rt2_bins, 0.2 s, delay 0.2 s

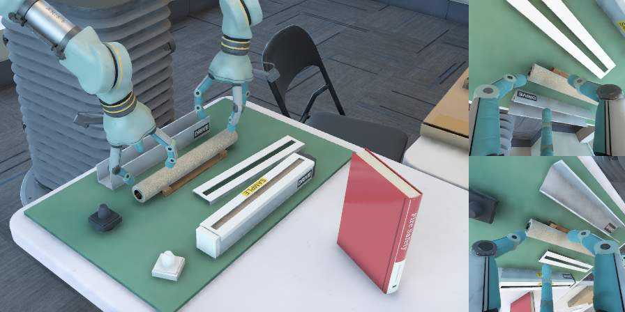R 534 -373 97, 3 30 -95, 9 95 31, 76, tips 0 -46 147, 40 23 147, -40 23 147. L 557 -139 92, -2 -21 -98, 81 -57 10, 76, tips 0 46 147, 40 -23 147, -40 -23 147. Camera 1152 -1029 727, -44 69 -57, 83 55 2

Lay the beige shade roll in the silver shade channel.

0 128 130 116 129 129 128 117 128 128 128 128 128 128 128 128 128 128 125 115 128 128 128 117 128 128 128 128 128 128 128 128 128
